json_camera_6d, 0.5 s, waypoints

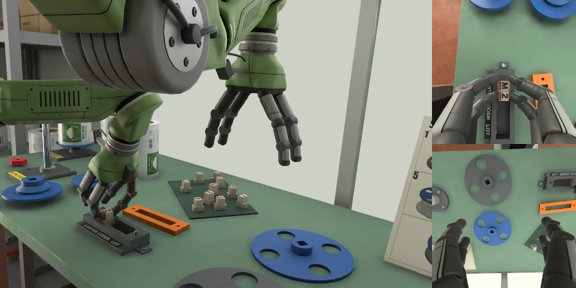R 57 4 580, -5 98 21, -76 -18 63, 126, tips 18 -74 147, 18 74 147, -18 74 147, -18 -74 147. L -231 127 722, -37 81 46, 65 -13 75, 12, tips 18 14 147, 18 -14 146, -18 -15 147, -18 15 146. Base. Camera 335, 5 -98 -21
{"right": {"position": [0.057, 0.004, 0.580], "rotation": [-0.648, 0.123, -0.752, -0.760, -0.175, 0.626], "gripper": 0.126, "thumb": [0.018, -0.074, 0.147], "index": [0.018, 0.074, 0.147], "middle": [-0.018, 0.074, 0.147], "ring": [-0.018, -0.074, 0.147]}, "left": {"position": [-0.231, 0.127, 0.722], "rotation": [-0.663, -0.575, 0.478, 0.653, -0.133, 0.746], "gripper": 0.012, "thumb": [0.018, 0.014, 0.147], "index": [0.018, -0.014, 0.146], "middle": [-0.018, -0.015, 0.147], "ring": [-0.018, 0.015, 0.146]}, "base": [0.000, 0.000, 0.000]}

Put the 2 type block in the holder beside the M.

{"right": {"position": [0.057, 0.004, 0.580], "rotation": [-0.648, 0.123, -0.752, -0.760, -0.176, 0.626], "gripper": 0.126, "thumb": [0.018, -0.074, 0.147], "index": [0.018, 0.074, 0.147], "middle": [-0.018, 0.074, 0.147], "ring": [-0.018, -0.074, 0.147]}, "left": {"position": [-0.231, 0.128, 0.722], "rotation": [-0.663, -0.575, 0.478, 0.653, -0.133, 0.745], "gripper": 0.029, "thumb": [0.018, 0.022, 0.147], "index": [0.018, -0.022, 0.146], "middle": [-0.018, -0.019, 0.145], "ring": [-0.018, 0.020, 0.145]}, "base": [0.000, 0.000, 0.000]}
